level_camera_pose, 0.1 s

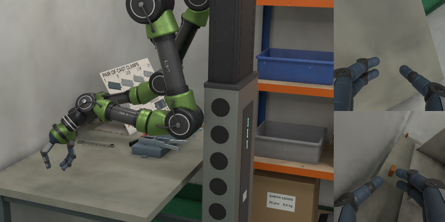R -331 716 2363, 25 40 88, 90 -43 -5, 21, tips 0 -19 145, 12 19 147, -12 19 146. L -380 684 1693, -25 97 5, -86 -20 -47, 34, tips 0 26 146, 12 -25 147, -12 -25 147. Base. Camera 1549, 0 28 96, 100 0 0
R417679841525540588590457495021t500500500i500500500m500500500 L405671673475597505414480453034t500500500i500500500m500500500 B500500500

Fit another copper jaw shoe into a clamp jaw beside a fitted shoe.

R417679841525541588590457495022t500499500 Lm500499500
